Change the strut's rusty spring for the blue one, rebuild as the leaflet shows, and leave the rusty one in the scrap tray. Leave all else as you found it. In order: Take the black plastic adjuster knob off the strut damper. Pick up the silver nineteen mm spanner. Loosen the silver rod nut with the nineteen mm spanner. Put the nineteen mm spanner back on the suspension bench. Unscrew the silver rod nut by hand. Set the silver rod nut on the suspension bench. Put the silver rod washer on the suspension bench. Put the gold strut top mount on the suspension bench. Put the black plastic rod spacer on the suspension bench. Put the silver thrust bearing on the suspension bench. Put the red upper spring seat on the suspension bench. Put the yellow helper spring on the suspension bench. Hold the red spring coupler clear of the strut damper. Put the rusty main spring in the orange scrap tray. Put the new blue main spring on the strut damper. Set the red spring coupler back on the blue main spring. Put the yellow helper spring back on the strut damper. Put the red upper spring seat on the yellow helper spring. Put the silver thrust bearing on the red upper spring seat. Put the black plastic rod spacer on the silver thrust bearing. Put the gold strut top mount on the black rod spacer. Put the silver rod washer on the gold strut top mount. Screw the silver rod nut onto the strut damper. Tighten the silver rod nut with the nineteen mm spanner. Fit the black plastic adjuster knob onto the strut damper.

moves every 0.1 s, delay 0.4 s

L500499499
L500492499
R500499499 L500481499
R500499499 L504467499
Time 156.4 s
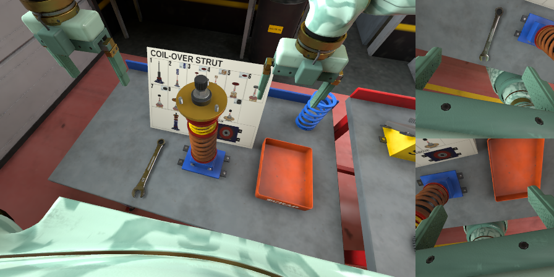C560 R546581321500600499598500479110e603511279 L441570327500600499598500479110e381533293 E512560

L509455498
L520454496
L532461493e521457511
L543474491e529457514
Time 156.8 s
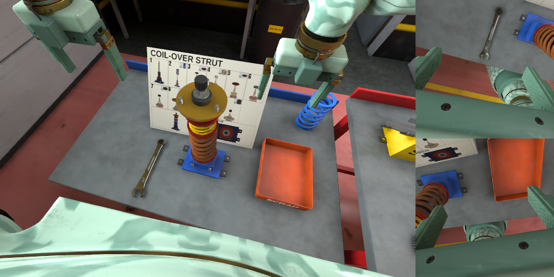C560 R546581321500600499598500479110e603511279 L442562327500600499598500479110e382529294 E512560

L550485490
L554495490
L555499490
L556501489
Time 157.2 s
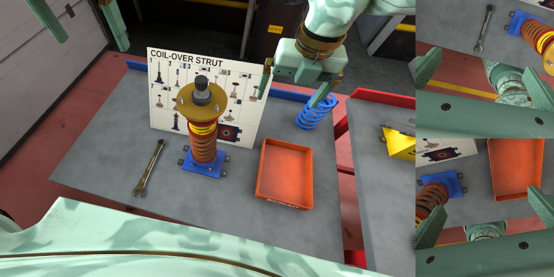C560 R546581321500600499598500479110e603511279 L454547325500600499598500479110e391513300 E512560

L556500489501500499500e547491519
L556500489e550494517
L556501489
L556501489
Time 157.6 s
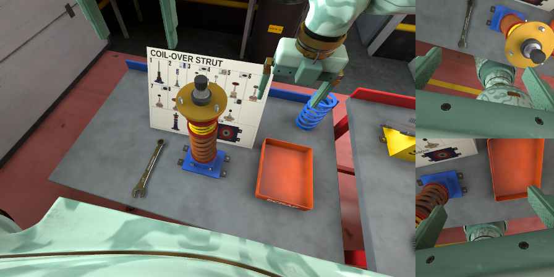C560 R546580321500600499598500479110e603511278 L474545321499600499598501479110e404506306 E512560

L555501489
L548501490
L536500493e533501501
L521500496e520503501
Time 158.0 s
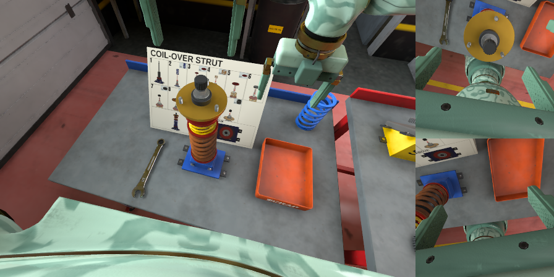C560 R546581321500600499598500479110e603511279 L498545317499600500598501479110e425502313 E512560

L509501498e508503501
L502500499e501502501
hold
hold
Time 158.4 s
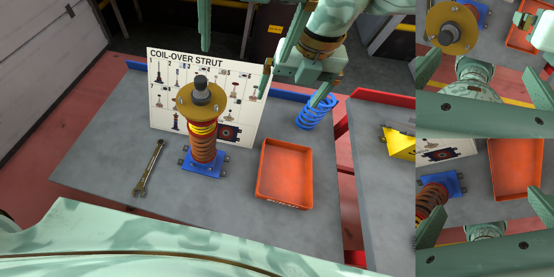C560 R546581321500600499598500479110e603511279 L515545314499600500598501479110e444500314 E512560

hold
hold
R498499499500500501500
R496497499500501503500
R492494499501502506500
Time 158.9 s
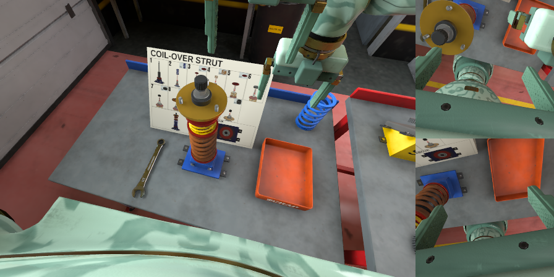C560 R546581321500600499598500479110e603511279 L517545314500600500598500479110e446501314 E512560

R488491498501503509500
R484487498500504512500
R482483499500506514500
R480478499501507517500
R478471498501508521500e515508490
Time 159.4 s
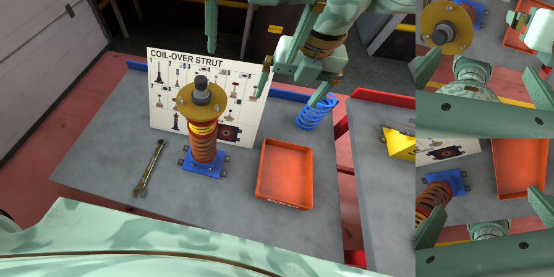C560 R543579321494600500597506477110e605512278 L517545314500600500598500479110e446501314 E512560

R478463497500511524500e517507487
R480459495495515526500e518506485
R484463493489520525500e516503485
R489473494483523523500e514502486
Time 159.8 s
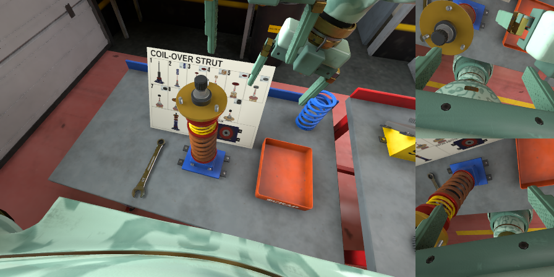C560 R535571320472596502591527469110e610515275 L517545314500600500598500479110e446501314 E512560

R492484499478526523500e513504487
R495494506475528524500e512509489
R500499514473531525500e513509487
R506501521471535526500e513509486
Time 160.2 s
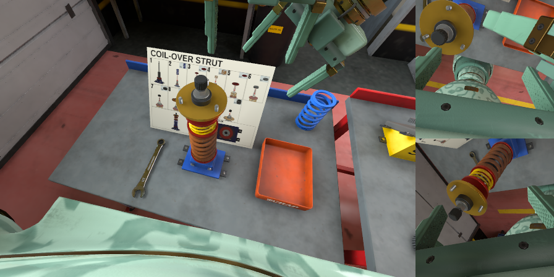C560 R528557319445583505570549449110e615517270 L517545314500600500598500479110e446501314 E512560

R514502528469538527500e513510485
R521504533466540528500e513512485
R525499533464540531500e512512485
R523488527461537535500e512512484
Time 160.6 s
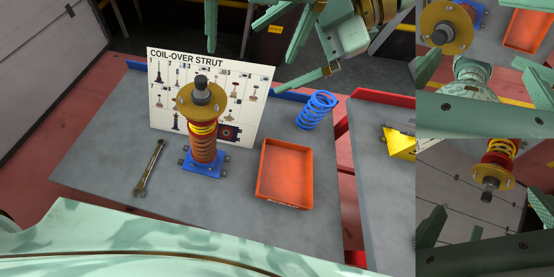C560 R526553321422562507524541412110e620519265 L517545314500600500598500479110e446501314 E512560

R520476521459533539500e510510485
R520472518457530542500
R524474518455528545500
R529479517454526547500
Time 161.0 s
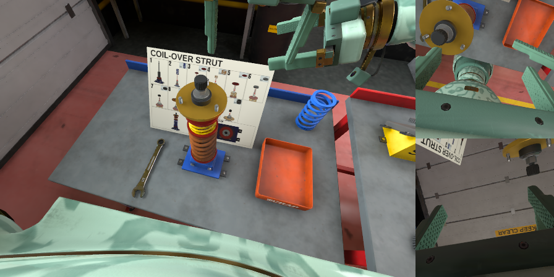C560 R535553335412533535457481412110e626524257 L517545314500600500598500479110e446500314 E512560

R533487516454525548500
R536495513453523549500
R537503509453522550500
R536510505452522550500
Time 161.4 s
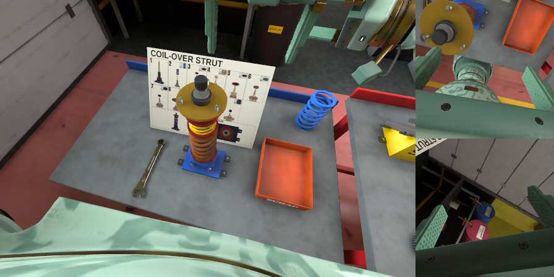C560 R544542344420511559465411469110e630528251 L517545314500600500598500479110e446501314 E512560

R533516500452521550500
R529522494453521550500
R524526488453521549500e506510482
R518528482454520548500e505508483
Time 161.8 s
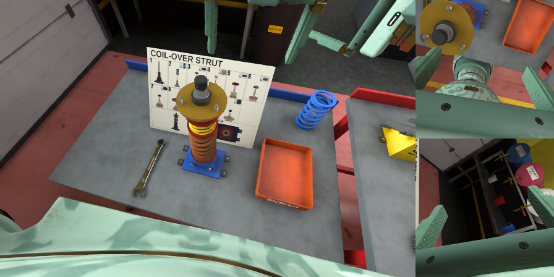C560 R560541349439508579536415537110e633531244 L517545314500600500598500479110e446501314 E512560

R514528477455519544500e504503484
R512525477458518531500
R512519479463514514500
R512513480469509501500
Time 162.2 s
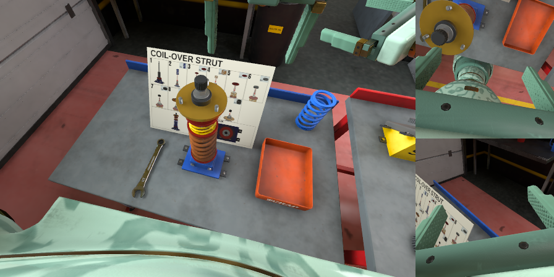C560 R570549347451524584584486553110e635533238 L517545314500600500598500479110e446501314 E512560

R513508478472506495500
R513504475474505493500e498483506
R513500472476504493500e498480504
R513496471478503492500
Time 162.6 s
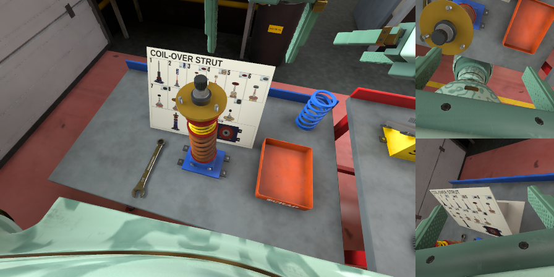C560 R577561336457556571586550512110e636531234 L517545314500600500598500479110e446500314 E512560

R513493470480501492500
R513491471482501492500
R514488472483500491500
R514486473485500491500
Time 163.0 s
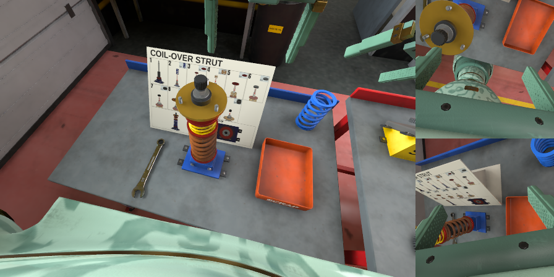C560 R582563327466579551589544490110e635526235 L517545314500600500598500479110e446500314 E512560

R513485475487499491500
R513485477489498492500
R513485480490498492500
R512485482491498493500
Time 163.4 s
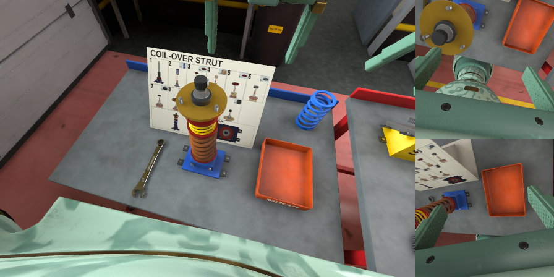C560 R588559314477593528593530478110e634520235 L517545314500600500598500479110e446501314 E512560

R510486485493498493500
R509487487495498494500
R509488489496498495500
R508490491496499495500
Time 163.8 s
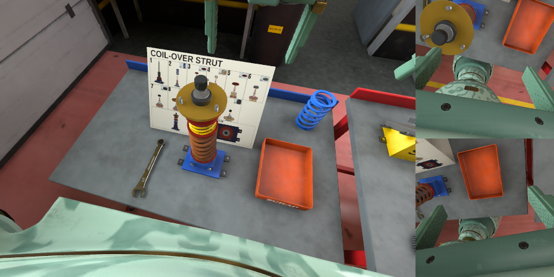C560 R594553303489599510596514476110e633514234 L517545314500600500598500479110e446501314 E512560

R506492493497499496500
R504494495498499497500
R502496497
R501498498499500499500
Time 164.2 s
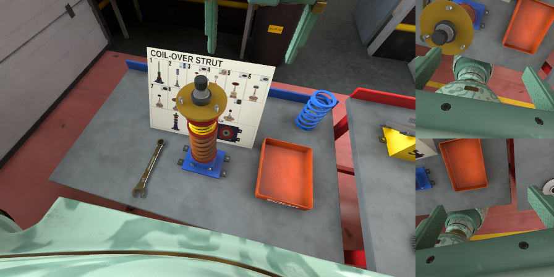C560 R598548298495600504597505478110e633512234 L517545314500600500598500479110e446501314 E512560

hold
R500499500
hold
hold
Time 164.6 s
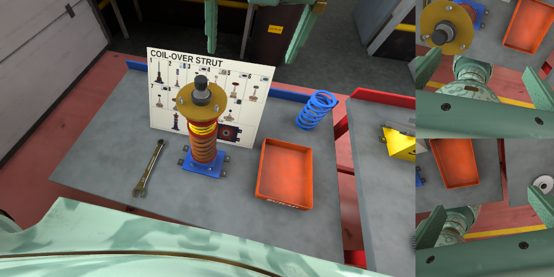C560 R600546296500600500598500478110e632509233 L517545314500600500598500479110e446501314 E512560

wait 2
B497506504
B492516512
B486527521
B481534527
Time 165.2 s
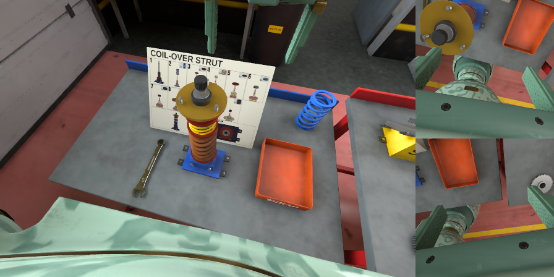C560 R600545296500600500598500478110e632509233 L517545314500600500598500479110e446501314 E512560

B479538530
B481536528
B485530523
B490519515
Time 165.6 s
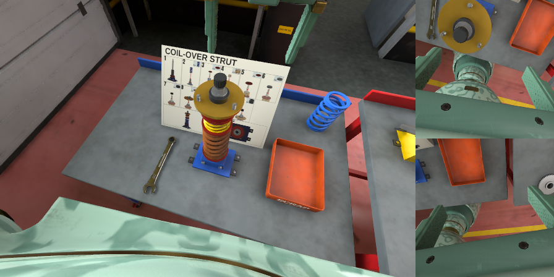C560 R600546296500600500598500478110e634509232 L517545314500600500598500479110e449501315 E512560

hold
hold
hold
hold
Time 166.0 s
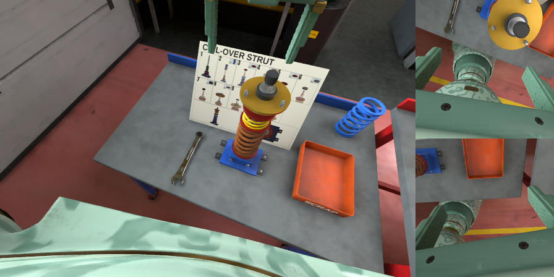C560 R600545296501600500598499478110e633509233 L517545314501600500598499479110e447501314 E512560

hold
hold
hold
hold
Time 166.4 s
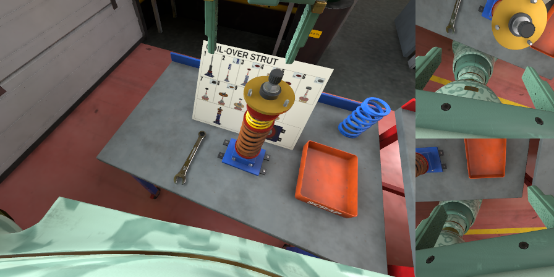C560 R600546296500600500598500478110e631509233 L517545314500600500598500479110e445501314 E512560

hold
hold
E488496
E463489
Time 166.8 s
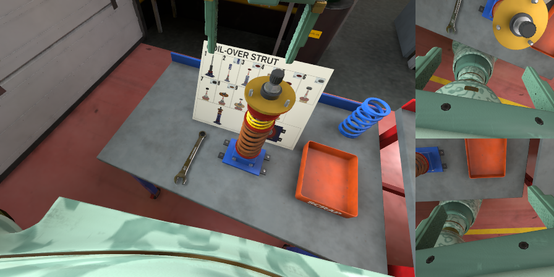C560 R600545296500600500598500478110e632509233 L517545314500600500598500479110e445501314 E512560

E435480
E419476
E425478
E450485
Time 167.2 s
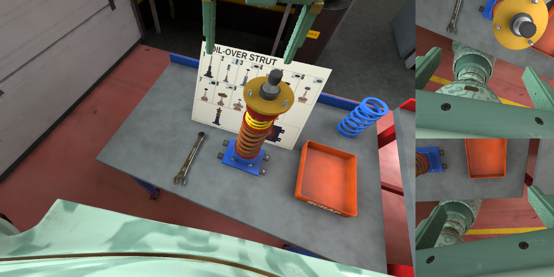C559 R598546298500600500598500481110e632509236 L515545314500600500598500481110e444501313 E511559

hold
hold
hold
hold
